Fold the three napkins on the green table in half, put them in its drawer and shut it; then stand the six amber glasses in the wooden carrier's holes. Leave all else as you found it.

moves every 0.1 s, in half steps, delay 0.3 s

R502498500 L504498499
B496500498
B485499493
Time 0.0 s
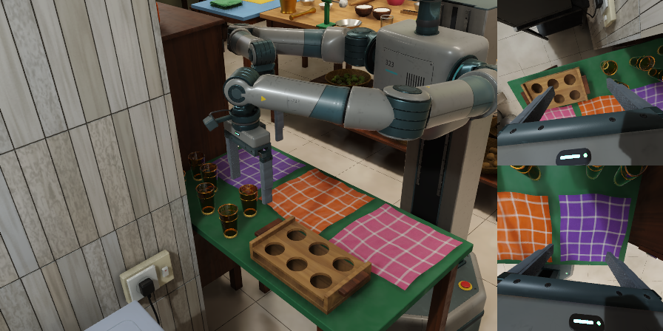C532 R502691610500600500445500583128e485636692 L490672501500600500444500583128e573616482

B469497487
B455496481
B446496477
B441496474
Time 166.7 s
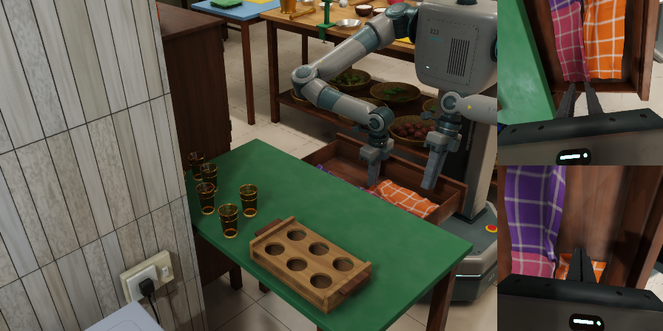C532 R594755618497600504576500565002e541677679 L622723565474594478572534561022e702652523

R521504522
R521504522
R519504522
R519504520
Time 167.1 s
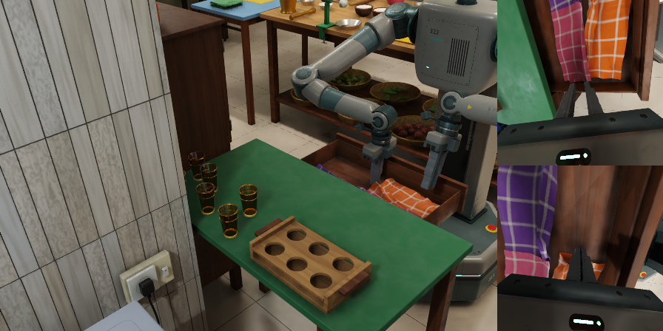C532 R597755621496600504576500565002e541678680 L622723565474594478572534561022e702652523

R516504518
R514504516
R512504515
hold
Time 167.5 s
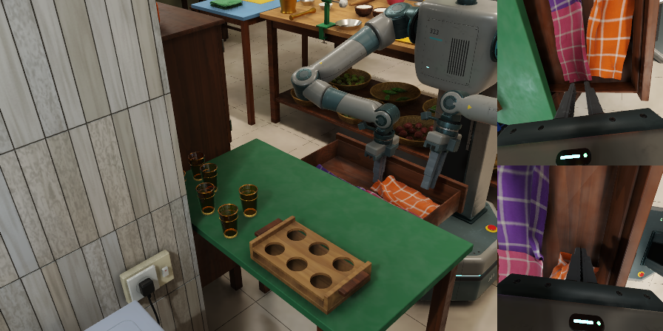C532 R600755623497600504576500565002e542679680 L622723565474594478572534561022e702652523

hold
hold
hold
R501494504498500498506
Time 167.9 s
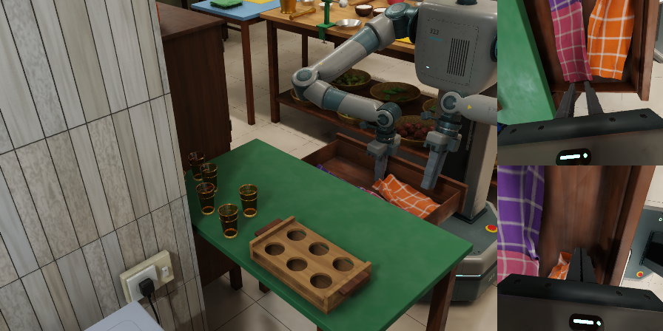C532 R601755625496600504576500565002e542679680 L622723565474594478572534561022e702652523

R501488506498500498508
R499478506495498495500
R498466502493498495517 L500496502
R496460497
R496456486496500497516
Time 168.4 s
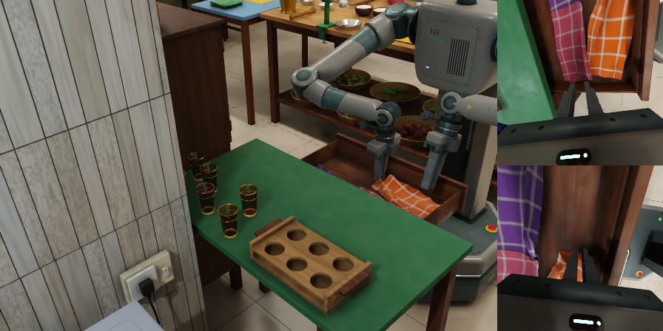C532 R601753625498600502576500565024e541679681 L622723565474594478572534561022e702652523

R495460476
R496466468500500498506
R497478460
R498488456
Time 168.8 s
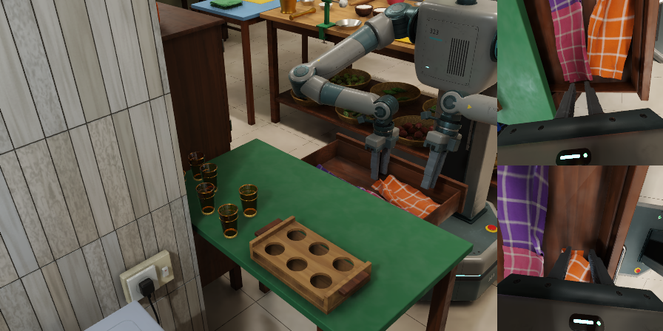C532 R600748623500600500576500565043e539676682 L622723565474594478572534561022e702652523

R500498454
R500506456
R502520466
R501532480
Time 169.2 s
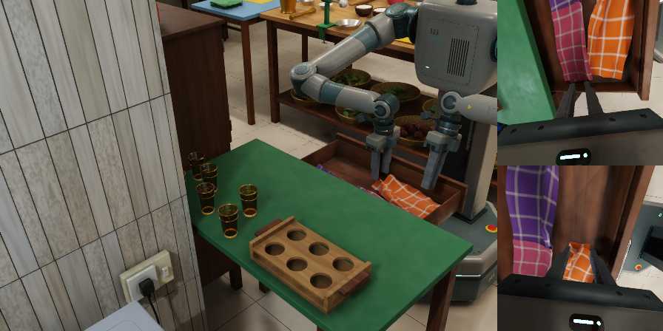C532 R600745617500600500576499565049e541674677 L622723565474594478572534561022e702652523

R501538492
R500538498
R500530500
R500522502
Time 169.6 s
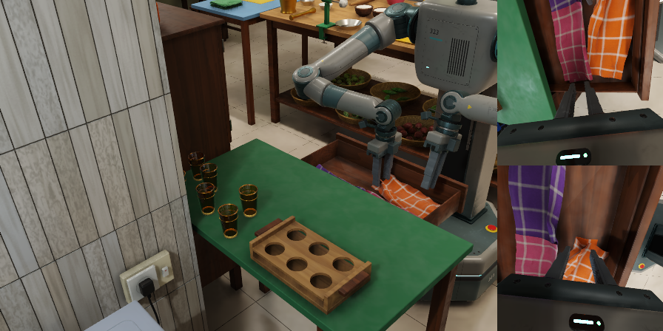C532 R600749612500600501576499565049e543676675 L622723565474594478572534561022e702652523

hold
hold
hold
R500500502
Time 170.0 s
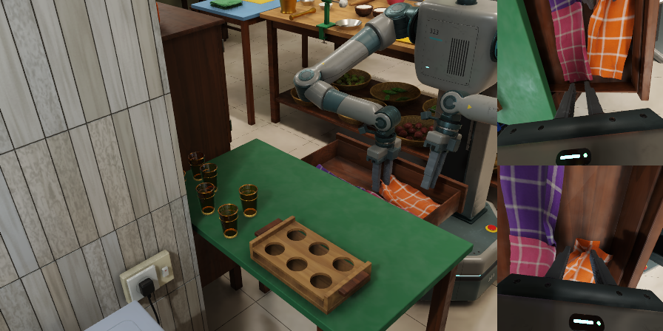C532 R600754612500600500576499565049e544678675 L622723565474594478572534561022e702652523

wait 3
R500494502500500500497
R500488502500500500490
R502486502
R502486502
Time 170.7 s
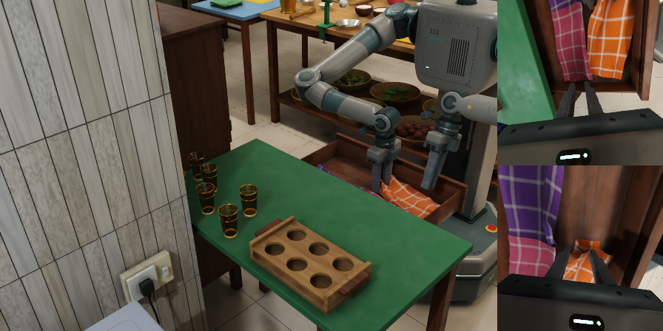C532 R600754612500600500576500565039e544678675 L622723565474594478572534561022e702652523

hold
R500494502
hold
R500498502500500500494
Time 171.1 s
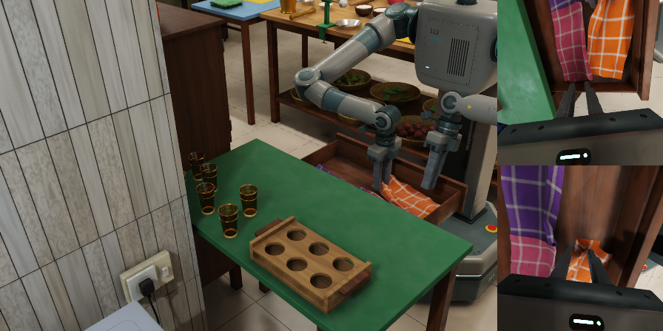C532 R600752612500600500576500565039e543677675 L622723565474594478572534561022e702652523

hold
hold
R502498504
R502498504500500500492
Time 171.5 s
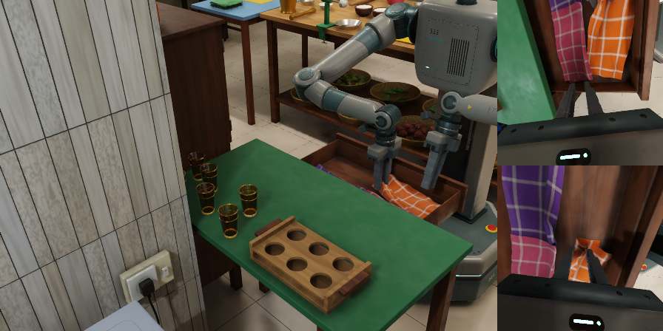C532 R600752612500600500576499565033e543677675 L622723565474594478572534561022e702652523

hold
hold
hold
hold
hold
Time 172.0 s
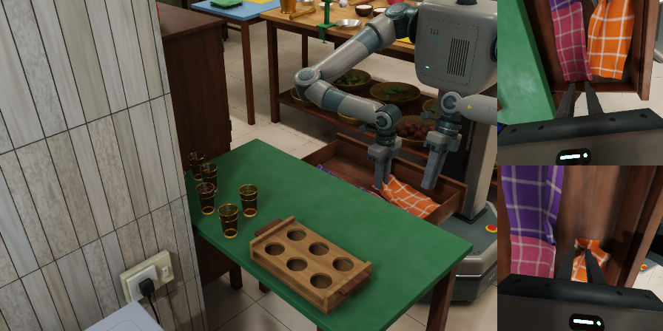C532 R600752612500600501576499565025e543677675 L622723565474594478572534561022e702652523

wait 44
R500498502498500500490
R500500502498500500490
hold
hold
R500498502
R500498502500500500494
hold
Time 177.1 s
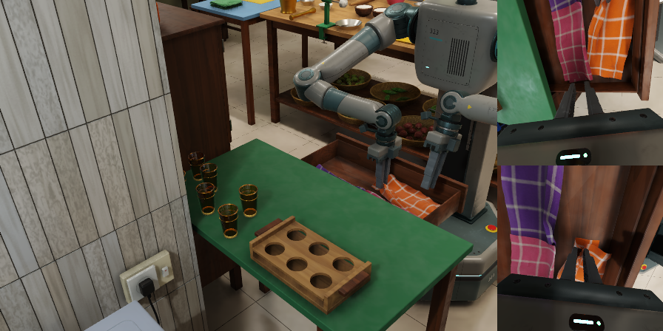C532 R600752612500600500576500565015e543678675 L622723565474594478572534561022e702652523

hold
hold
R500498502500500500495
hold
hold
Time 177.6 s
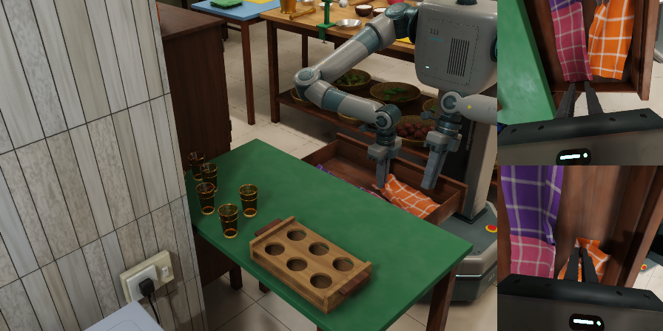C532 R600752612500600500576500565003e543678675 L622723565474594478572534561022e702652523

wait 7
R497492504
R493486509
R486476514
R482472518
R475474525
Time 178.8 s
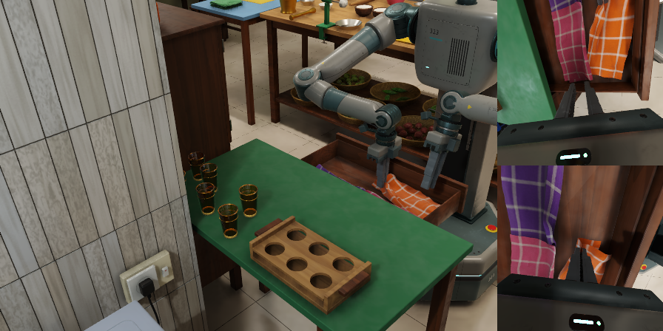C532 R600751613500600500576500565003e543677675 L622723565474594478572534561022e702652523

R468480532
R464486537
R461490539
R461492541
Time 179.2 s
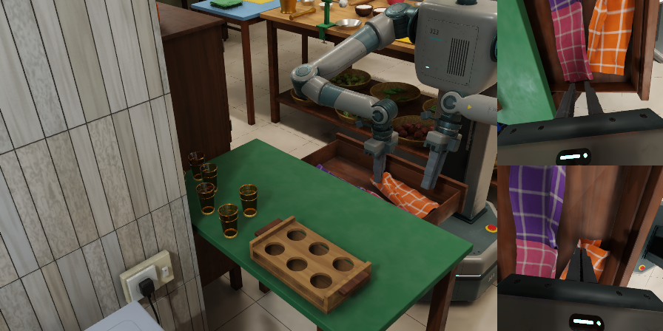C532 R596747617500600500576500565003e540674679 L622723565474594478572534561022e702652523

R461494541
R461496543
R463496543
R463496543
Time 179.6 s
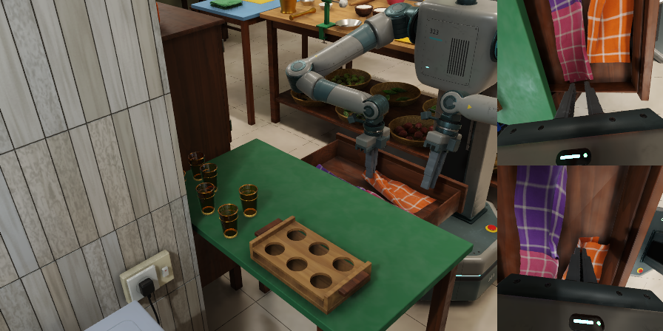C532 R589746623500600500576500565003e536673687 L622723565474594478572534561022e702652523

R463498543
R465498543e484484550
R465498543
R467498540
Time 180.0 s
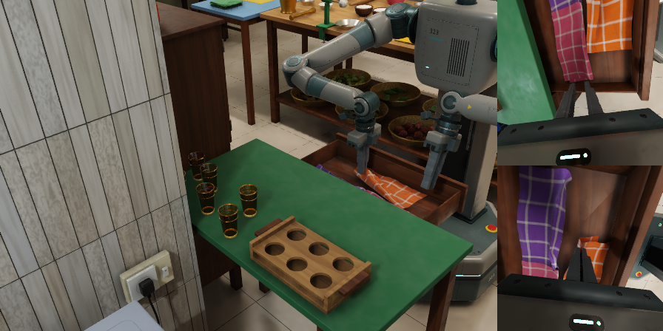C532 R583746629500600500576500565003e533671696 L622723565474594478572534561022e702652523

R472498536
R479498529
R484498520
hold
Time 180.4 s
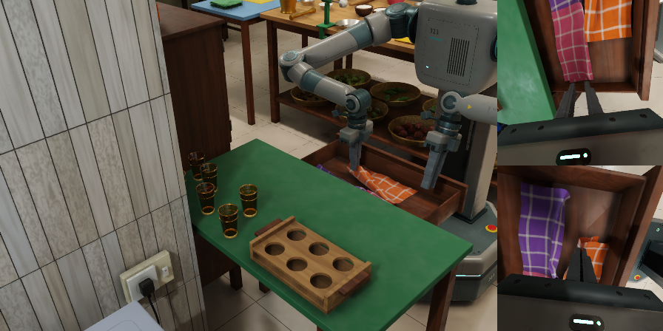C532 R579746635500600500576500565003e531669704 L622723565474594478572534561022e702652523

hold
R499498504
hold
hold
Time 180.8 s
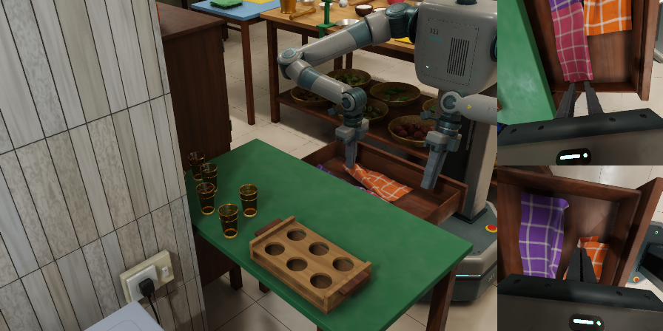C532 R577746637500600500576500565003e531668707 L622723565474594478572534561022e702652523

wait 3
R502500500
hold
R504500499
hold
hold
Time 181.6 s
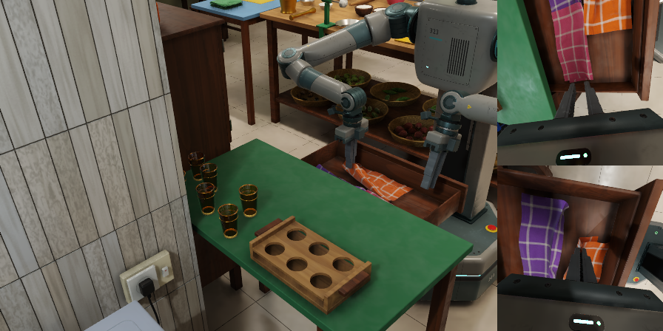C532 R577746637500600500576500565003e531668708 L622723565474594478572534561022e702652523

hold
L495498511
L486500520502500498500
L476502535503500496500
L467504544505500493503
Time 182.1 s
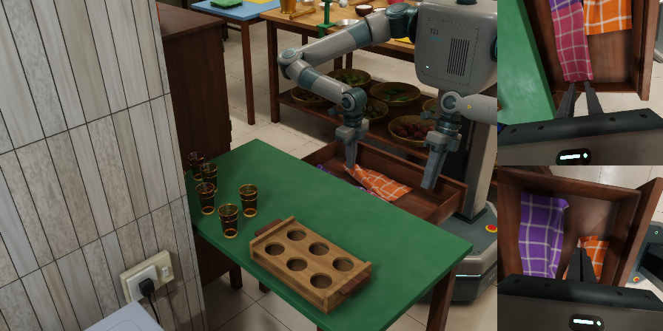C532 R577746637500600500576500565003e531668707 L622723565474594478572534561022e701652523

L461508555507500491500
L457512562509500491500
L456518564509500489500
L458522564511500489503
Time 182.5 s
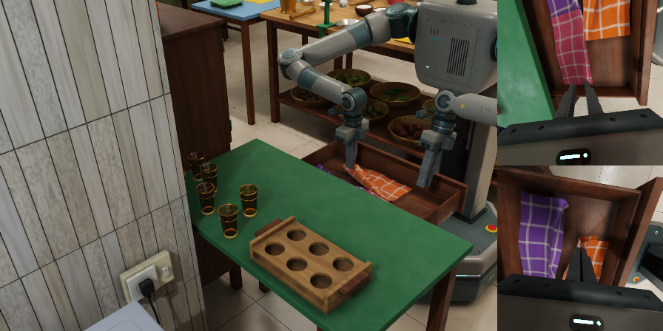C532 R577746637500600500576500565003e531668707 L618723570477595480573531561025e692653524

L457526562511500489500
L459530560511500489500
L461536559513500488500
L463542557512500486500
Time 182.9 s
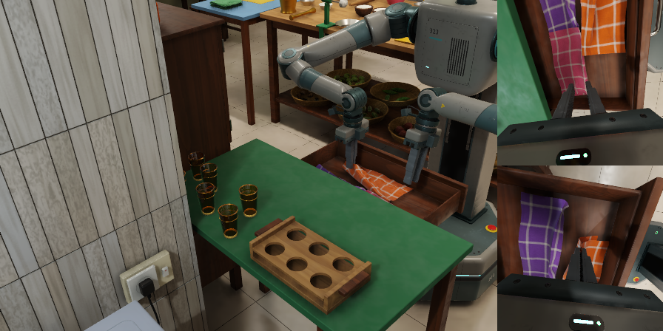C532 R577746637500600500576500565003e531668707 L612727580483597485574523563028e679656528

L466550553512500486500
L472554546512500486500e449532531
L478556537512500486500
L485552528513500488500
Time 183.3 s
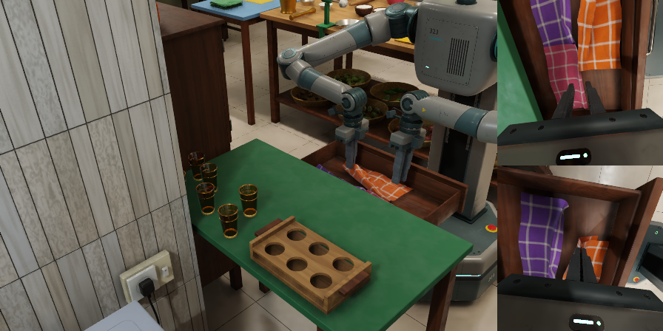C532 R577746637500600500576500565003e531668707 L605733589490599491575514564028e668661533

L490542519509500491500
L496532513
L497520508504500498500
hold
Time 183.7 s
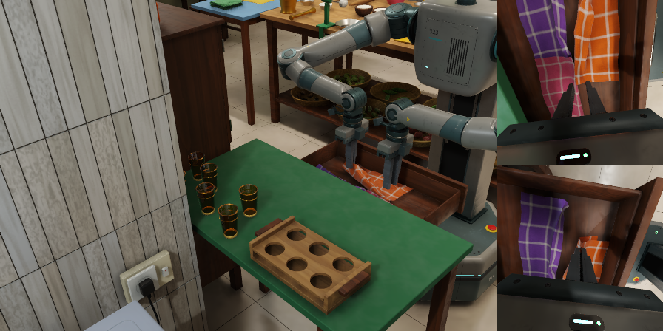C532 R577746637500600500576500565003e531668707 L602741594498600498576503565028e663666537

hold
hold
hold
hold
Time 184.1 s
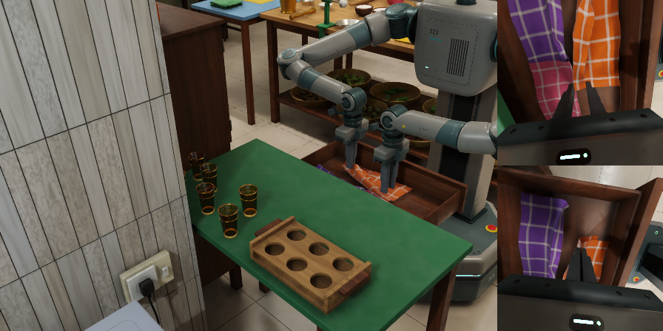C532 R577746637500600500576500565003e531668707 L601745595499600500576501565028e662668538

hold
L504498499
L504498498
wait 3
L506498499
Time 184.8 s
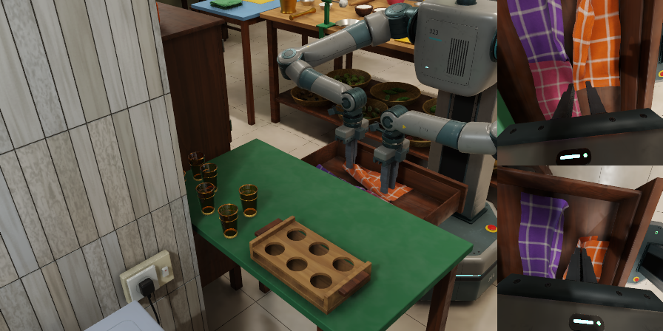C532 R577746637500600500576500565003e531668707 L601745595499600500576501565028e663668537

L511498495
L517498490
L523500487
L526502485
L530504482
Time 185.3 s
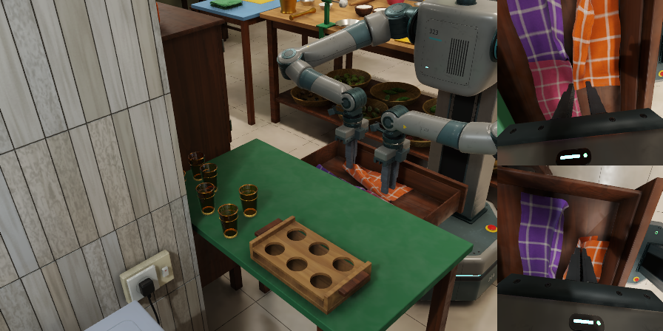C532 R577746637500600500576500565003e531668707 L602745595499600500576501565028e664668537

L532504480500500498500
L532506482
L530510482
L528514484
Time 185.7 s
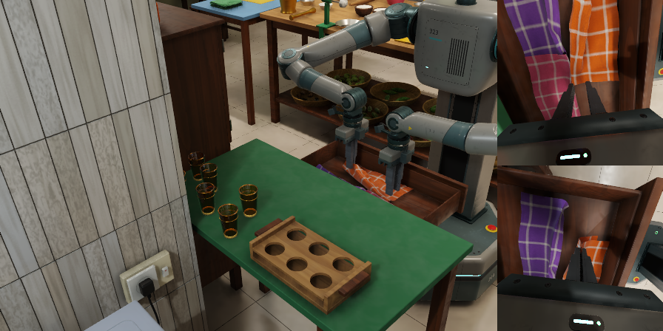C532 R577746637500600500576500565003e531668707 L606745592499600500576501565028e669668535

L525520487
L521524489
L515530494
L511532495
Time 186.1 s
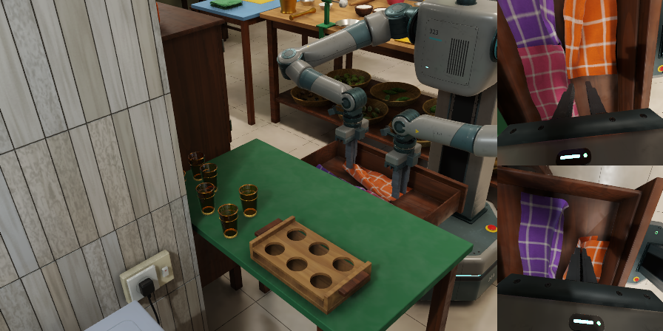C532 R577746637500600500576500565003e531668707 L611748589500600500576500565028e673668533

L505530491
L497524488
L488516483
L482508482
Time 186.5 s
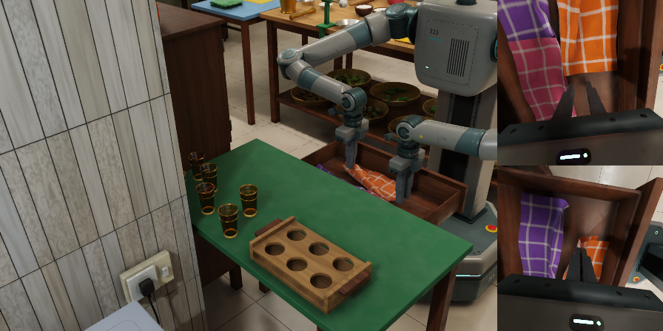C532 R577746637500600500576500565003e531668707 L612752588500600500576500565028e675671533

L479502480
L480500482
L482498486
L487498490
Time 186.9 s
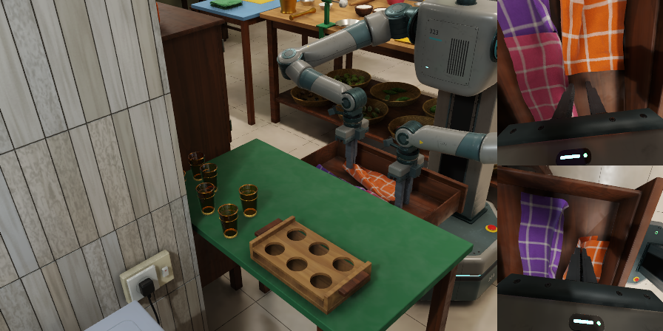C532 R577746637500600500576500565003e531668707 L611755585500600500576500565028e675672533

hold
hold
hold
hold
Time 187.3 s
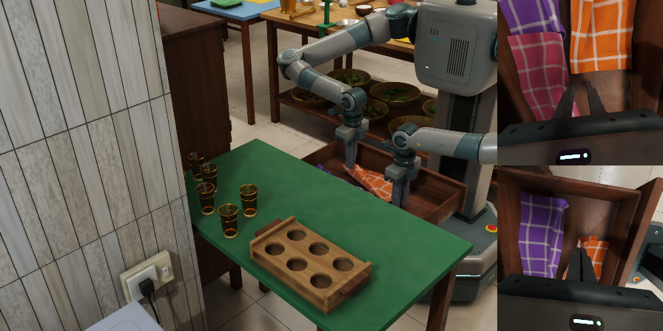C532 R577746637500600500576500565003e531668707 L608755583500600500576500565028e674671533

L504494503
L509488507500500500503
L511476511
L512468513500500500509
L506460515e493478495
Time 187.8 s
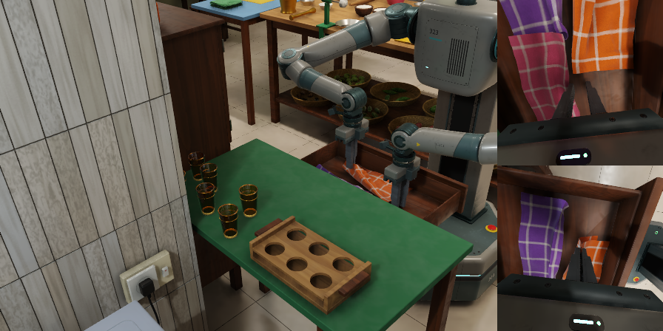C532 R577746637500600500576500565003e531668707 L608754583500600500576500565029e675671533

L498458518500498500503e486476498
L489466526
L480476531
L473488538500500500500
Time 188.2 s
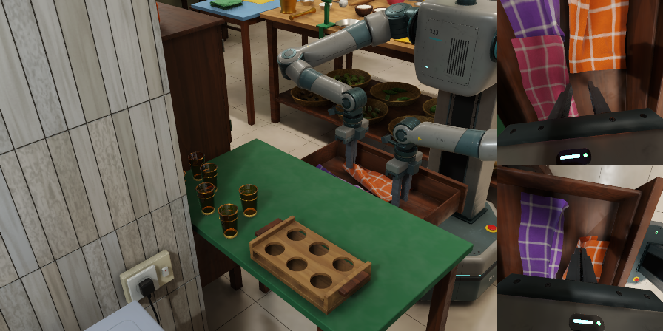C532 R577746637500600500576500565003e531668707 L609749585500600500576500565041e674668533

L469494538
L470498534
L474500530
L479500525
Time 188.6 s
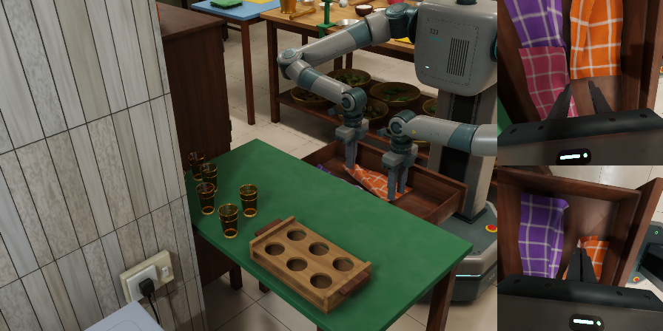C532 R577746637500600500576500565003e531668707 L604746591500600500576500565041e668667535

L484500518
hold
hold
hold
